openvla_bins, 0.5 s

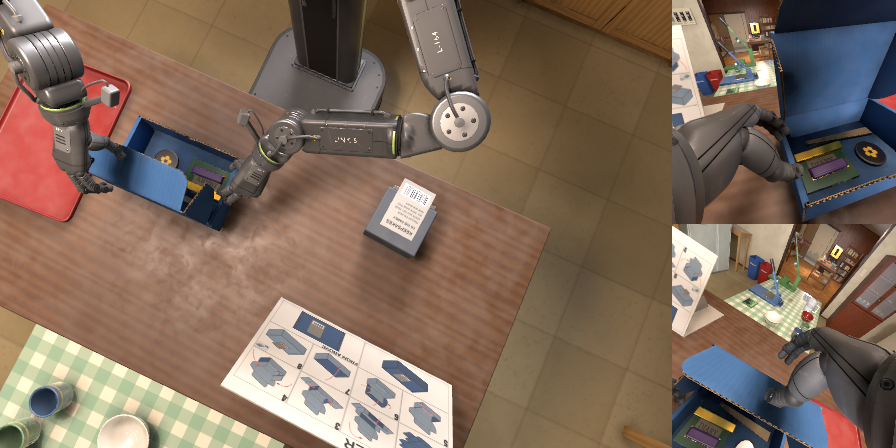R -374 -89 770, 23 22 95, -39 91 -12, 43, tips 13 11 104, 20 67 105, 6 67 105, -8 34 55, -18 33 50. L -222 -92 952, -57 -5 82, 33 -93 17, 43, tips 13 -11 105, 20 -67 105, 5 -67 105, -8 -34 56, -18 -32 50. Base. Camera 1047, 1 -13 -99

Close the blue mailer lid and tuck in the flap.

128 130 158 128 130 130 137 128 128 128 128 128 128 128 128 128 128 128 128 128 128 128 127 131 144 126 128 128 137 128 128 128 128 128 128 128 128 128 128 128 128 128 128 128 128 128 128
